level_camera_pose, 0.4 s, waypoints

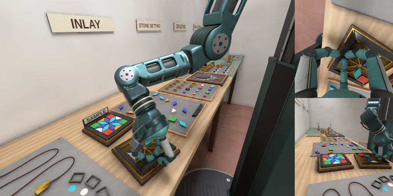R 9 332 296, 10 99 -9, -64 13 75, 14, tips 0 -20 136, 10 6 138, -12 7 134. Base. Camera 352, -2 41 91, 100 5 0
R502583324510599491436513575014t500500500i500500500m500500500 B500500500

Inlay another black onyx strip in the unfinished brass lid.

R502583324501600501435500576000t500506496i495494495m500498499
